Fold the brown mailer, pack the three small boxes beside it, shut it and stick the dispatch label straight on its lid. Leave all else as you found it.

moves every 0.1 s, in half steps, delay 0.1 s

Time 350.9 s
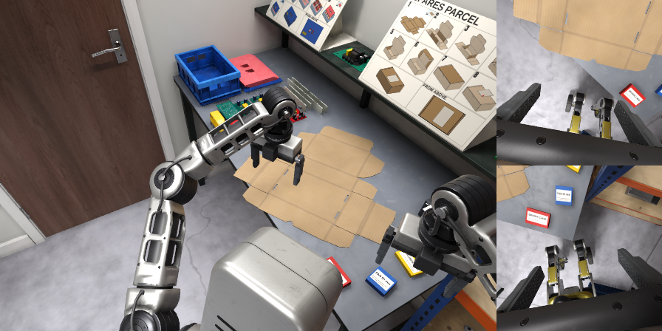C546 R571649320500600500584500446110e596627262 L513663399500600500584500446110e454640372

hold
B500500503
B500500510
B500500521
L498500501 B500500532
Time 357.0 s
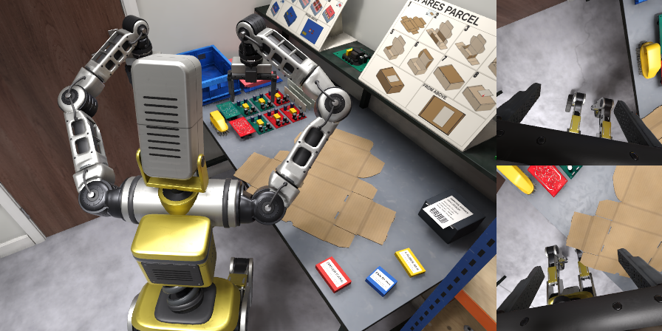C546 R501649461500600500600500490110e549627423 L414663505500600500600500490110e372640451

B500500418
B500500417
L500500500 B500500417
B500500418
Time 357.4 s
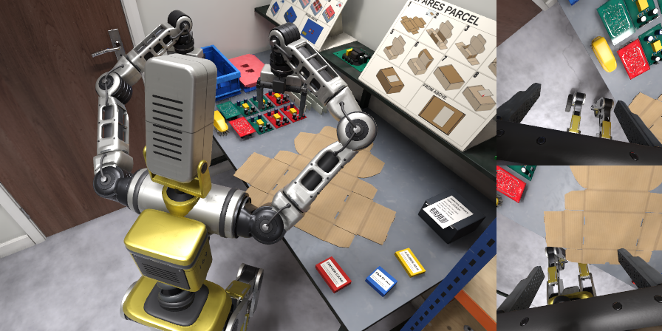C546 R521649446500600500594500466110e558627398 L448663510500600500594500466110e394640468

B500500419
B500500421
B500500425
B500500429
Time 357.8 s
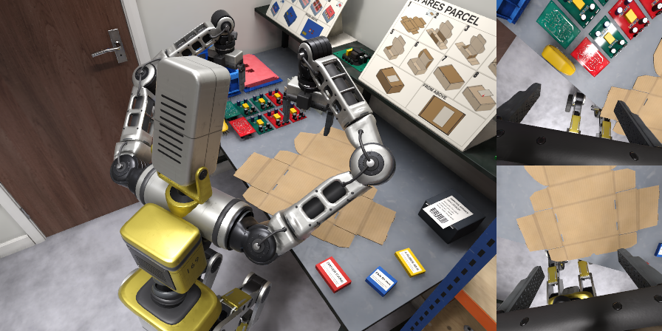C546 R537649427500600500583500444110e561627371 L481663507500600500583500445110e418640480

B500500434
B500500439
L498500501 B500500445
B500500452
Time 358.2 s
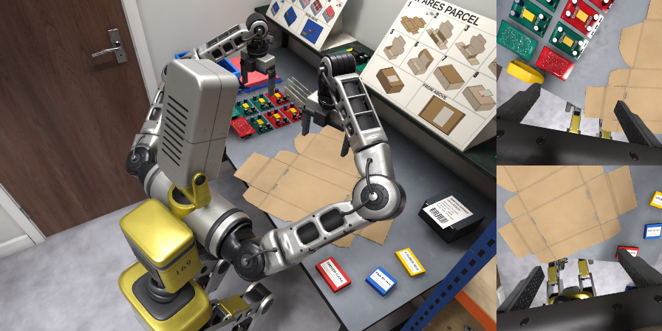C546 R545649410500600500571500429110e558627349 L506663499500600500571500430110e440640484

B500500459
B500500467
B500500475
L498500501 B500500483
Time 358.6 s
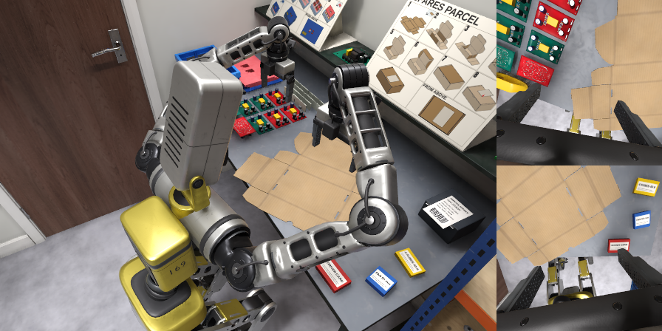C546 R549649399500600500562500422110e554627336 L520663491500600500562500422110e454640485

R499500503 L497500503 B500500491
hold
hold
hold
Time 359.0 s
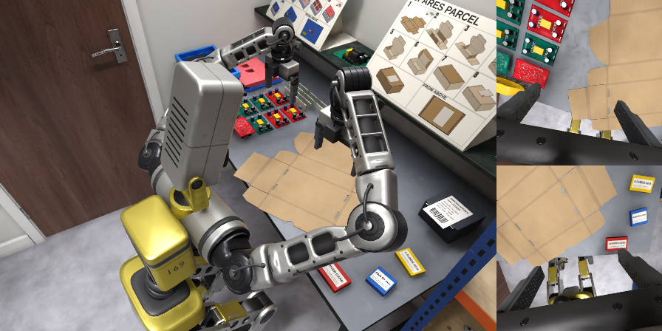C546 R549649397500600500560500420110e553627333 L522663490500600500561500420110e458640485

hold
R526530514500498500460e499500498 L496538491500492500460e479502512
R552562525500496500460e501502497 L491576482500484500460e459504522
R564574529500494500460e510514505 L489594481500482500460e460516525
R562574530500494500460e520526514 L488592479500482500460e469526525
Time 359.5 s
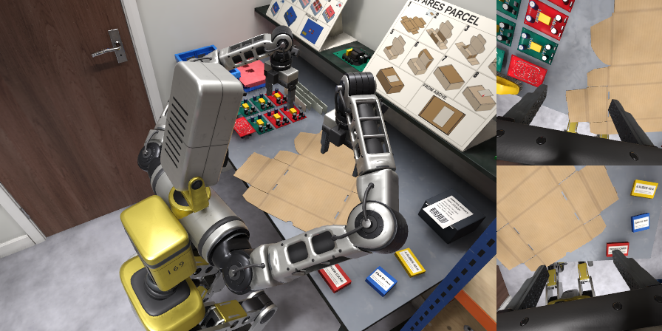C546 R555655399500600500561500421080e553628333 L521671488500600500565500424077e453640487

R562574530500494500460e524532519 L490592478498482501460
R562574530502494499460e523534521 L490590478498482501460
R562572530502494499500e520534525 L490590478499482498500
R562572530500494500500e519534529 L490590478499482498500
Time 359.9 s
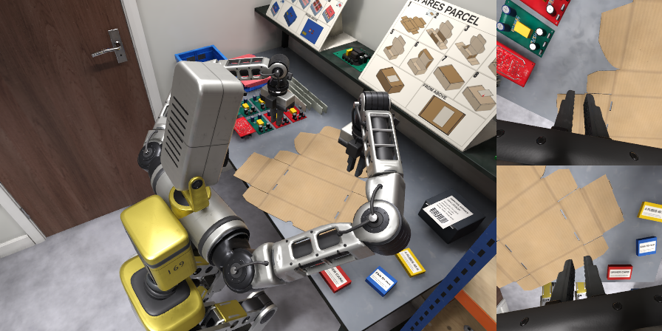C546 R568671406500600500565500424000e558634337 L519691484499600500575500433000e448647492

R562572530499494498500 L488590479500482500500
R562574530501494497500 L490584480500482500500e497542514
R562574530502494499500 L493552488e499530509
R562572530500496500500 L499518496
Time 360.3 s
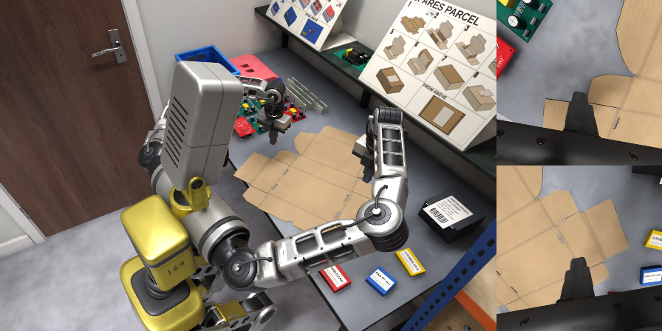C546 R582687412500600500568500427000e562642344 L516710479500600500583500444000e446654495

R562572530500496500500 L500500500500500500500
R562574530502494499500
R564574529501494497500
R559566527501494497500
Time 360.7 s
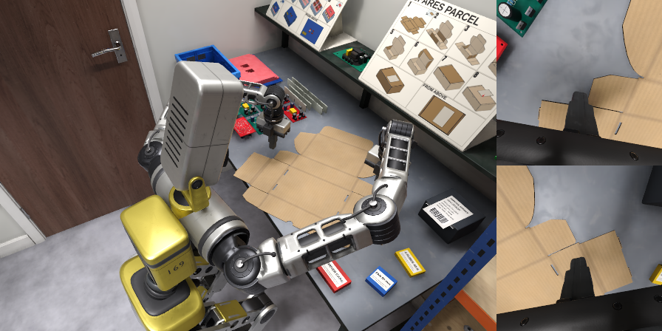C546 R596703419499600500571500430000e564651354 L516712479500600500584500445000e446656495

R535542519
R512514508
hold
hold
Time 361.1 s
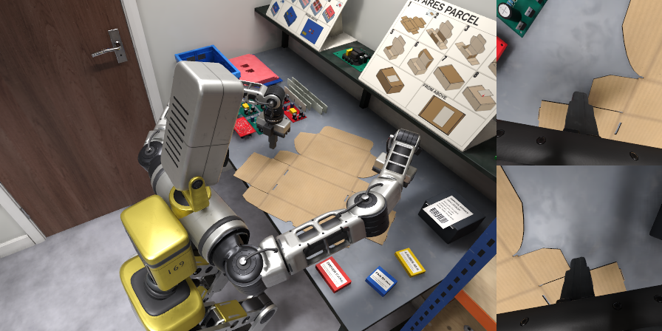C546 R604713422500600500573500432000e563658363 L516712479500600500584500445000e446655495

hold
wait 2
R501498502
hold
hold
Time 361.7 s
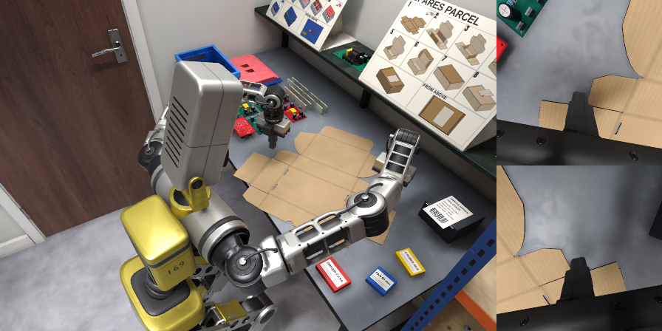C546 R604712423500600500573500432000e563658363 L516712479500600500584500445000e446655495

hold
R499518503 L502518499
R497536503 L503536501
R497542503 L503542501
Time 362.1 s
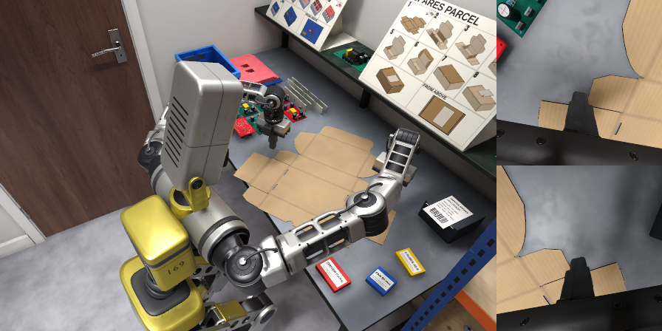C546 R604713423500600500573500432000e563659363 L516713479500600500584500445000e446656496

R500534500 L500532500
R500518500 L500518500
L500506500
hold
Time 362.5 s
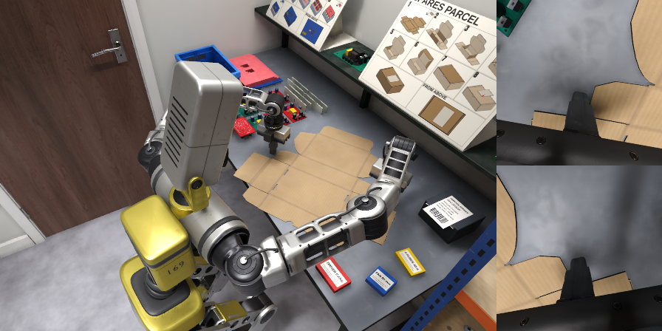C546 R603719423501600501573500432000e564662363 L517720479500600500584500445000e447659496

hold
R489502506 L509502495
R483500511 L515500488
R485500510 L513500489
R493496505 L507496495
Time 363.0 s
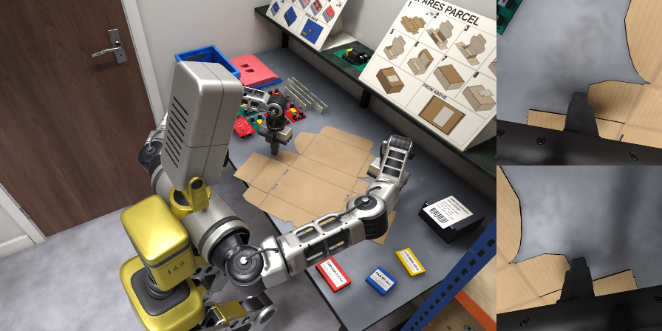C546 R601719425501600500573500432000e563661363 L518720477500600500584500445000e449659495

R495486504 L504486499
R493472505 L506472498
R489464506 L509464495
R488464509501500502500 L512462491
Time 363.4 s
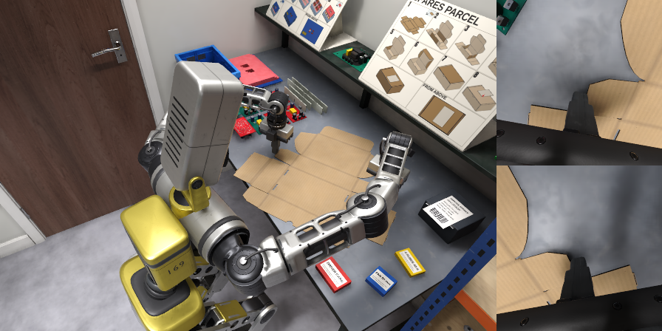C546 R601716425501600500573499432000e563660363 L519716477499600500584501445000e449658495

R485466512 L515464490
R481468513 L519468489
R480472514 L521472488
R480478514 L520476486
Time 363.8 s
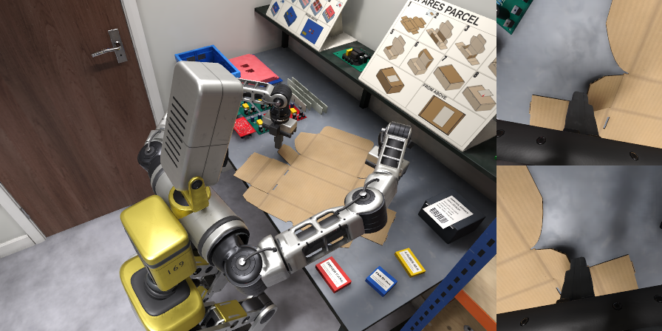C546 R598709427501600500573499432000e562656364 L522709475499600500584501445000e452655493

R478482515 L522482485e519482487
R473486519 L528488483e524486485
R468494523 L533494479
R464500524 L537500478
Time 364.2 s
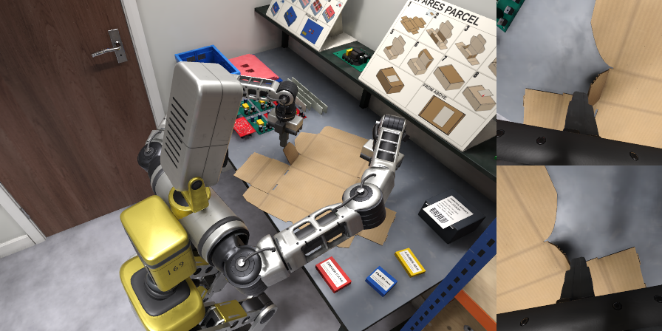C546 R593705430500600500573500432000e561654365 L526705472500600500584500445000e456652491

R459504526 L540506475
R459510526 L541512472
R462520525 L540518475
R466524523 L537522478
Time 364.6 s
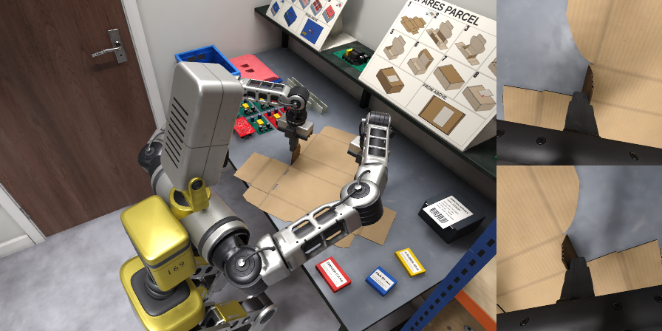C546 R585706435500600500573500432000e560654367 L535706467500600500584500445000e464652487

R470528522 L531528480
R473530519 L528530483
R480530514 L520530486
R485530510 L515530490
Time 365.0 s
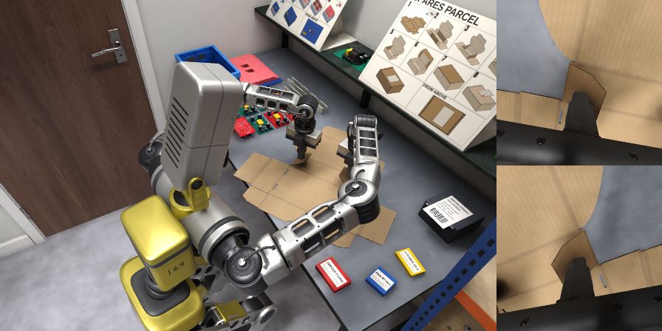C546 R579712439500600500573500432000e559656370 L541712463500600500584500445000e471655483

R489528506 L511528494
R494526502 L507526497
R498516501 L502516499
R500508500 L500508500
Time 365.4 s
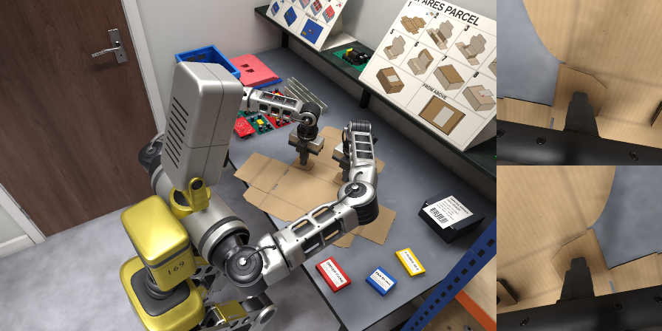C546 R577717441500600500573500432000e559658371 L543717462500600500584500445000e474658482

R500508496500504500500 L506508504500506500500
R501508491498508501500 L511508507500512500500
R501508487498512501500e503492490 L521508511500520500500
R501508480498516501500 L530508517500526500500
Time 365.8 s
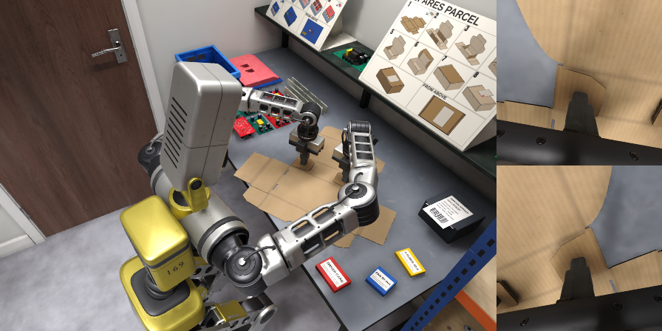C546 R577717440501600501570500429000e560658370 L544717462500600500580500440000e474658481

R500508477498518501500 L534510517500530500500
R497510475497520503500 L534510517502530499500
R495510476497520503500 L535510515502532499500
R493508477498520501500 L532510512502532499500
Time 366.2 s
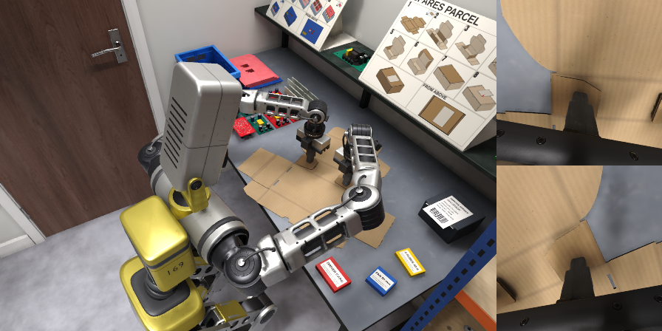C546 R576717436500600501560501420000e561656366 L550717465500600500565500424000e479660478

R492508478498516501500 L526510507502526499500
R492508484496512501500 L522510507502520499500
R494508489
L508508504499504498500
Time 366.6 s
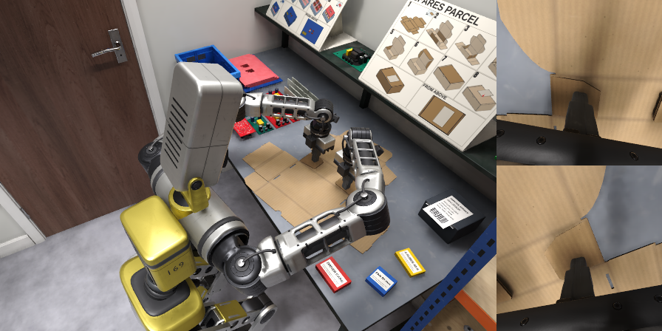C546 R575717433501600501550500414000e562655362 L554717466499600500551500414000e483662474

R497508497499500503500
hold
hold
R503500503496490501500 L498502501502490499500
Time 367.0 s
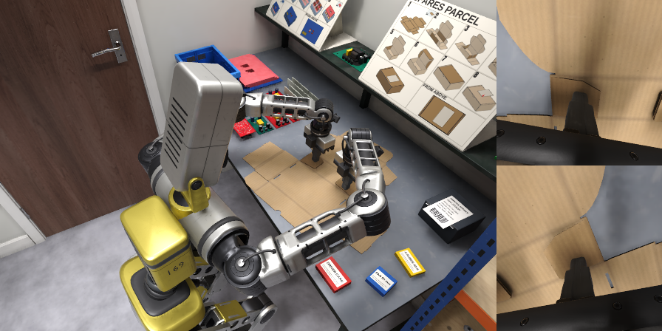C546 R575717433501600501550501413000e563655361 L554717466500600499550499413000e483662474

R511492507496480501500 L490494502502478499500
R517484511500474500500 L483486500500474500500
R516480509500476500500 L481478501500476500500
R515474499500486500500 L482472504500486500500
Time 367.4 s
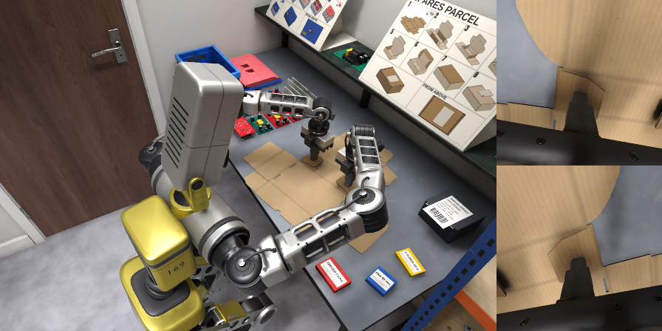C546 R577715434500600500562500421000e562655363 L552715466500600500562500422000e481661476

R517468487 L482470515
R521468475 L479470523
R525474469 L475476531e473480519
R532486465 L470484535
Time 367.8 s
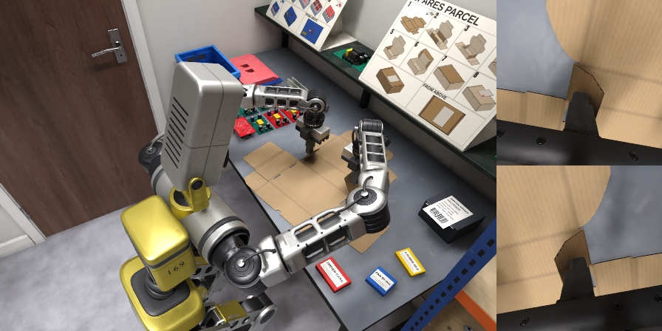C546 R581709431500600500565500424000e562653362 L548709469500600500565500424000e477657479

R533494456 L462494540
R526506433 L437506536
R518510410 L413510530
R511514398 L401512526
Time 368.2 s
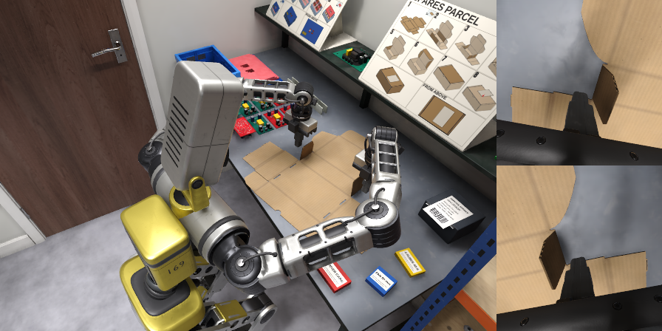C546 R587708418500600500565500424000e565652352 L537709477500600500565500424000e467655486

R511514398e505502398 L400514524
R511516398e498504404 L401516526
R509514398e493510407 L401516526
R511514398e489518408 L401516526
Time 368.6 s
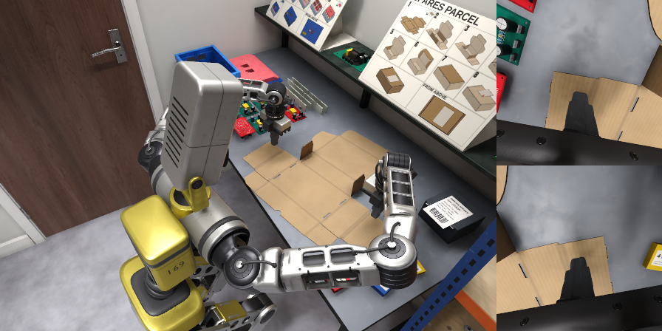C546 R590711396500600500565500424000e566653330 L515712483500600500565500424000e447657495

R509518405e486522416 L407518524
R505532438e489516447 L437530515
R501542474 L472542504
R500530494 L494532500
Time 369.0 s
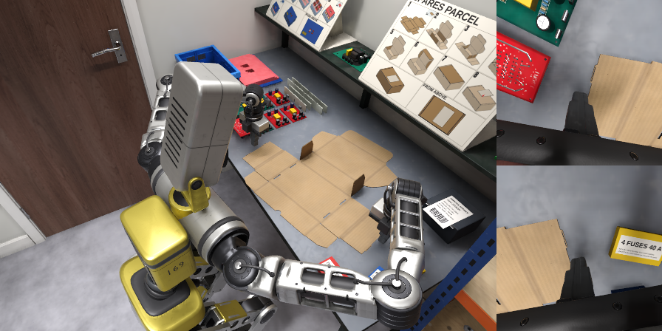C546 R591717380500600500565500424000e564657313 L499717487501600500565500424000e428660499

hold
hold
hold
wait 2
R493500509 L507500491
